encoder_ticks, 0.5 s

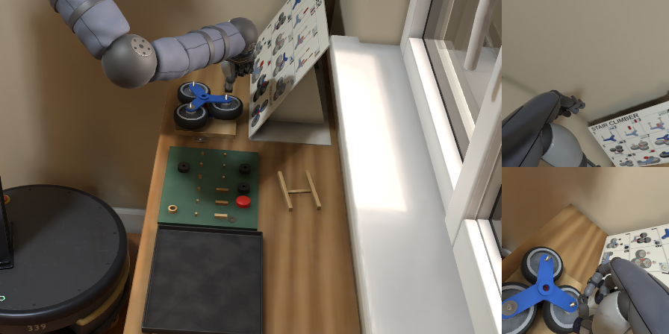R joints 42 47 -63 91 85 -52 -47, 494 -172 853, -1 0 -100, 26 97 0, 4, tips 18 32 106, 18 60 108, 7 44 66, -10 41 58, -22 41 53. L joints 87 -7 -36 71 26 -115 41, 611 -22 1312, 0 0 -100, -100 0 0, 96, tips 15 12 123, 21 -106 124, 4 -106 125, -13 -107 122, -28 -104 102. Torso joints 782. Camera 110 -1605 1815, 24 74 -63, 97 -24 8
2524,2584,1334,3087,3020,1452,1512,4,18,32,106,18,60,108,7,44,66,-10,41,58,-22,41,53,3039,1973,1633,2860,2343,738,2516,96,15,12,123,21,-106,124,4,-106,125,-13,-107,122,-28,-104,102,782

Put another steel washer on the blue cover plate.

2514,2572,1332,3066,3017,1464,1496,0,18,35,105,19,55,106,7,44,65,-10,41,58,-21,41,53,3039,1973,1633,2859,2343,739,2516,96,15,12,123,21,-106,124,4,-106,125,-13,-107,122,-28,-104,102,782
